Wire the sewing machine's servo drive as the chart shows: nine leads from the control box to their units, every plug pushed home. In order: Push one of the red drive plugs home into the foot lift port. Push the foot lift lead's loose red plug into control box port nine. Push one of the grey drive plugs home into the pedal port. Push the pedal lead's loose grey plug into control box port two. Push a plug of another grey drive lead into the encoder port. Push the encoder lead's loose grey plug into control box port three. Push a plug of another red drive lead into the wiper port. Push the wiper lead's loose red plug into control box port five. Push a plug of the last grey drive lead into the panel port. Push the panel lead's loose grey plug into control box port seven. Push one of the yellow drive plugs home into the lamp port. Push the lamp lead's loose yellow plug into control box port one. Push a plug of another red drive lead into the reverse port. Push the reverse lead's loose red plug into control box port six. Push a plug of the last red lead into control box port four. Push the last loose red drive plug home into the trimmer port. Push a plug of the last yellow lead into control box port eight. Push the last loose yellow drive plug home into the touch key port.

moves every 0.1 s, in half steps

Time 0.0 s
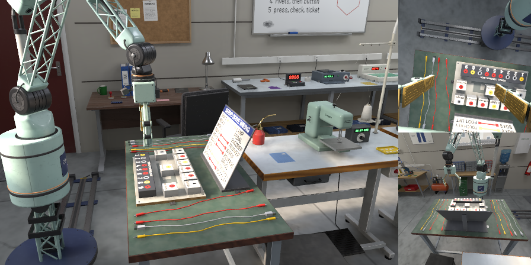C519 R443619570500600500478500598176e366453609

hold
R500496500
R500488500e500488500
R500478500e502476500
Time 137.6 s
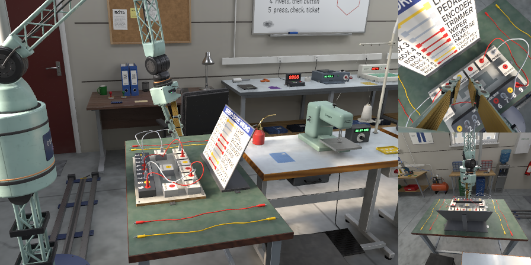C519 R472634632525597497451510413027e423437622

R555500605489474477500
R553504605490476475500
R551508605490476475500
R548510603490476475500
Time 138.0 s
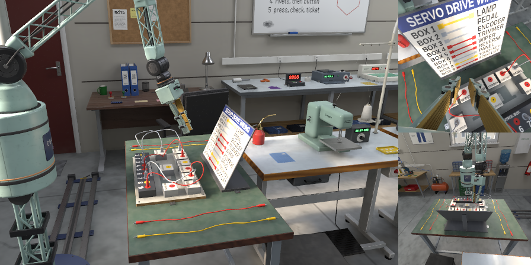C519 R483635654542591495470508405027e421444642

R546514601492476474500
R544518603494476474500
R544522601494476472500
R544526599494478472500
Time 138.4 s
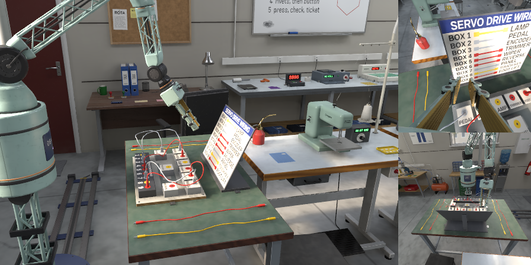C519 R492639676557582498487506401027e419454659

R542530598496480474500
R542534596498480474500
R544538593498480474500
R546542591498482474500
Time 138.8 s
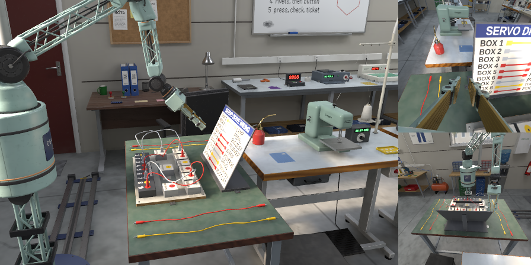C519 R501646698570571504502504400027e419470674

R546546589501482476500
R545552587501482476500
R545560581501484476500
R543568578501484476500
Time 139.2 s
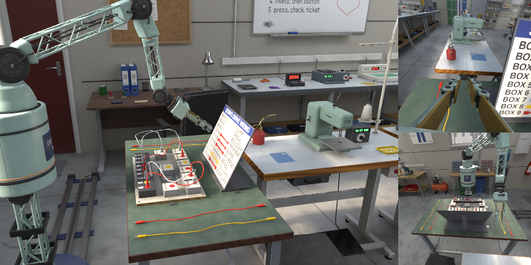C519 R511658718580559511513501401027e421490686

R540574568501486480500
R535578556501488482500
R528570538501490486500
R519556517502492492500
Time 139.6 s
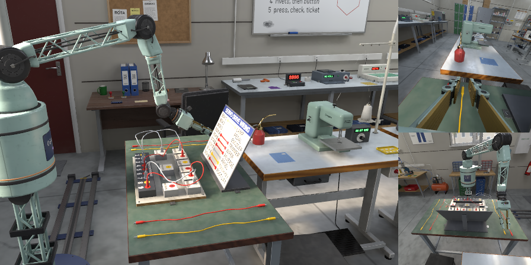C519 R517672730585551517520499402027e423514694

R512536501
R510520493
R506510494
R502504496
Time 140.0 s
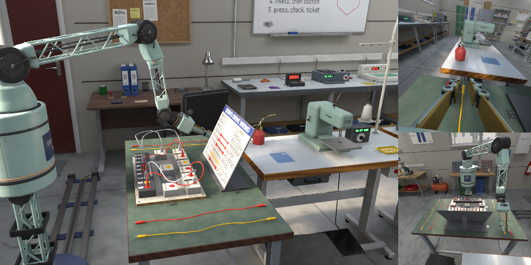C519 R519676729585550518522499402027e425520693

hold
hold
hold
hold
R502508500500500500493
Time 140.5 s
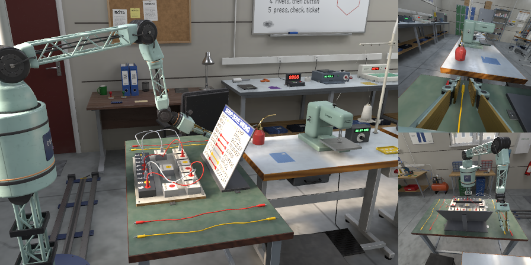C519 R519676729585550519522499402027e425520693

R502518502
R502526502502500500500
R500526502
R500520500
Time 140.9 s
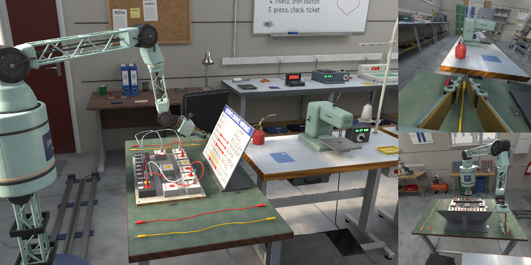C519 R519682730585550519522500402020e426525693

R500512500
hold
hold
R500502500500500500490
R500502500500500500490
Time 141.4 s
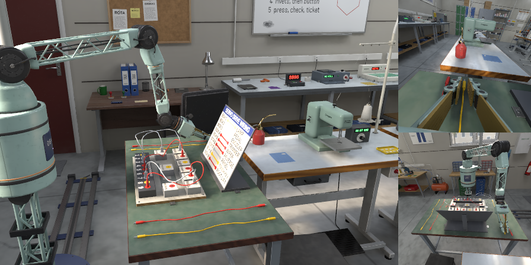C519 R519682730585549519522500402020e426526694

R500502500500500502480
hold
hold
hold
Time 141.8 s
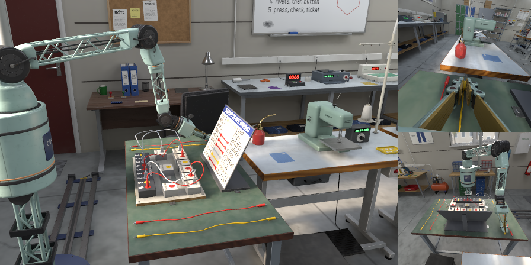C519 R519682729585550519522500402009e426526693

hold
hold
R498492500
R496476496500502502500
R491448485504508508500
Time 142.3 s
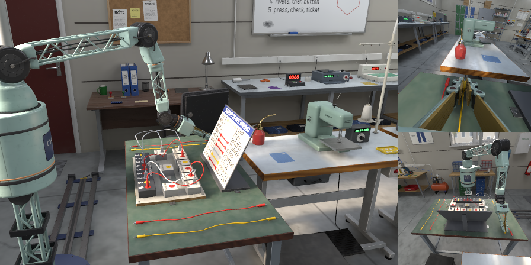C519 R519679729584550518521501402009e426524693

R482428469507514518500
R473426456511520523500
R467434448512524529500
R463446444514524529500
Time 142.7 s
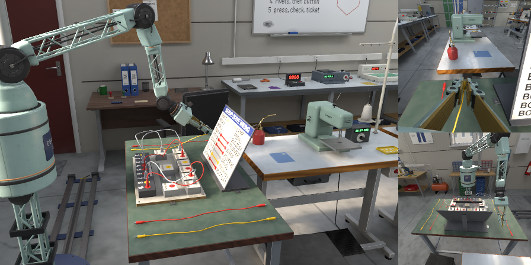C519 R512664719577562513506513401009e424501688

R458454440514524531500
R458460440514524529500
R460466440512526531500
R464468440512526531500
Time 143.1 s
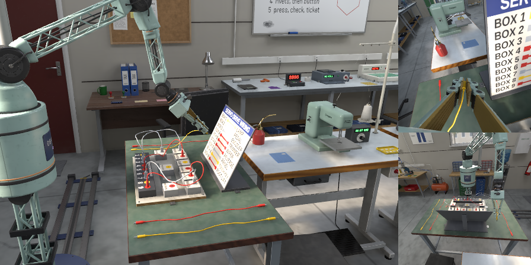C519 R504655707565575508485523404009e422481680

R466470438514524531500
R468476436514524531500
R472478434514524531500
R478480433514524531500
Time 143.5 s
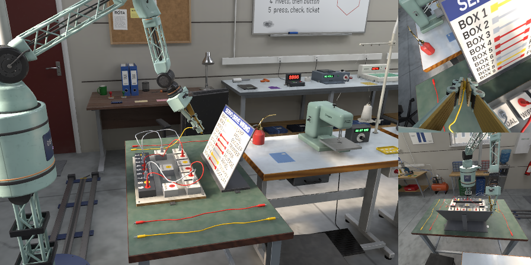C519 R498651695552585507466528410009e423467667

R482482429516524529500
R485486427516524529500
R489488425516524529500
R493492422516524529500
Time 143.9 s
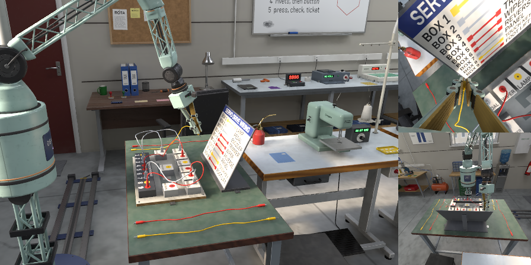C519 R494647678534594510443529423009e427459652

R495492422518524529500
R495494420518524529500
R495498420520522527500
R497500420520522527500
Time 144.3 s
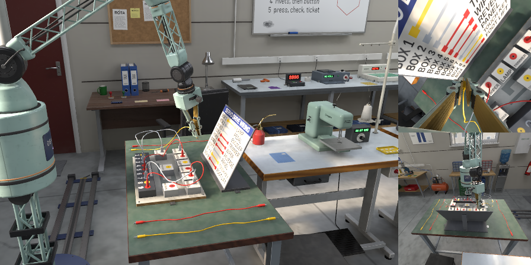C519 R493645662518597518426525438009e434455633

R495500420520524527500
R491504422520524527500
R487508427520522525500
R480516429520522525500
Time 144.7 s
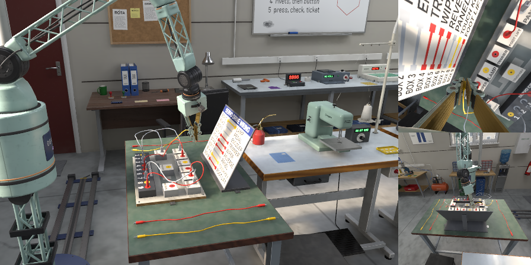C519 R492646648505596528414519453009e441457613

R474522433520522527500
R468530442520522527500
R467538448520522525500
R467546460517520521500
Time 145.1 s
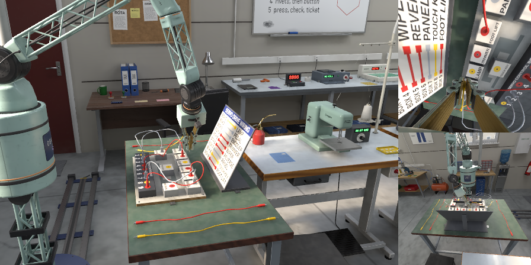C519 R484653634493590543404506473009e449465596

R472550472513516517500
R483544485509508511500
R492532495
R498518498
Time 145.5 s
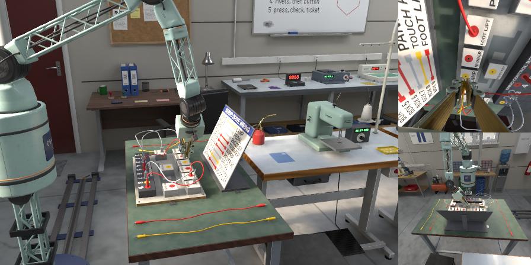C519 R481661631489586549402500478009e455476588

R500510500
hold
hold
R500500500500502500500
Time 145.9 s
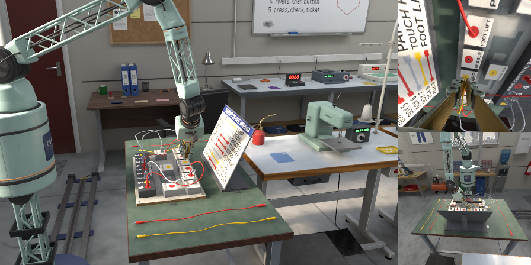C519 R481662631489587549402500478009e455476588

hold
hold
R498506500
R496512500500500502500
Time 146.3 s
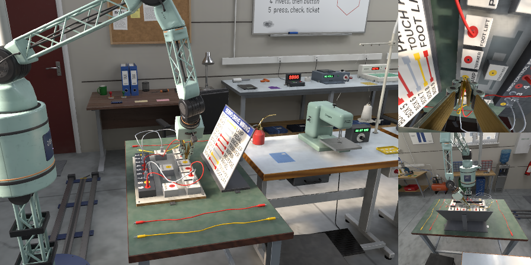C519 R481663631489587549402500479009e455477588

R496512500
R498510500
R498512500
R500514500
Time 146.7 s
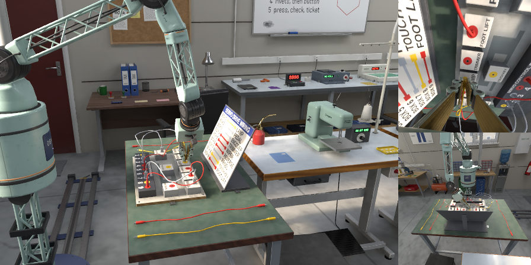C519 R480665631489586549402500479009e456479588

R500516498
R500518500
R500520500
R500520500
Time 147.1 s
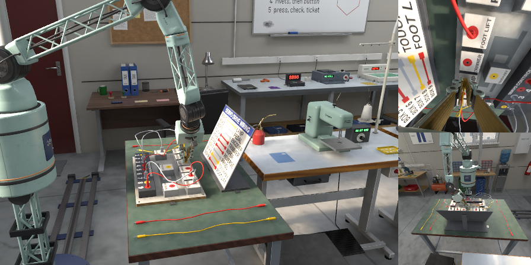C519 R480668631489586550402500479009e457482587

R500522500
R500514500
R500504500
R500496500
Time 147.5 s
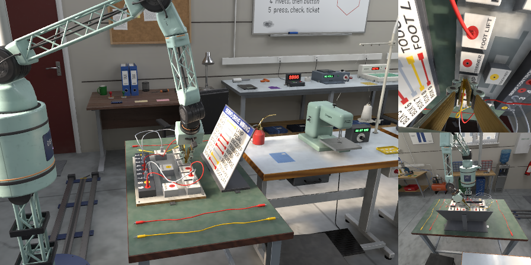C519 R480668631489586550402500479009e457482588

hold
R500494500
hold
hold
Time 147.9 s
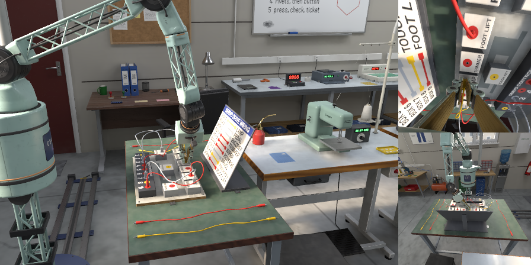C519 R480668631489587548402499479009e457481589

R500496498502500500510
hold
hold
hold
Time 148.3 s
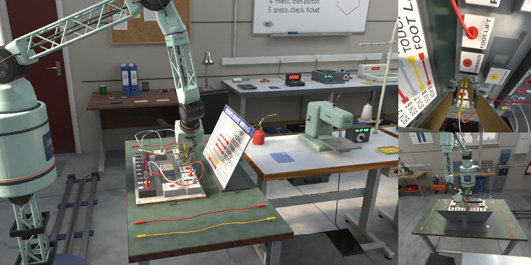C519 R480668631489586549402500479019e457481588

R500498500
R500492496
R503472484
R508444469
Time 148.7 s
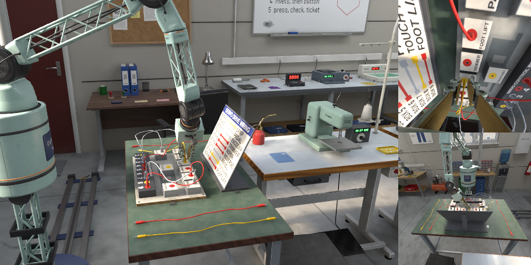C519 R481663628490586549402500479019e456479587

R507422457498504500508
R507412453494510498500
R500418464492520496500
R489432485490528497500
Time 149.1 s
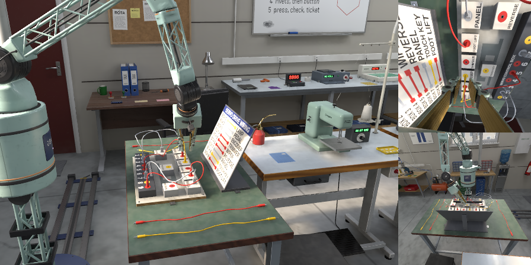C519 R482646620497589546400502491027e447461581

R476450507486534497500
R464464528486534497500
R455474543486534499500
R453482549486532501500
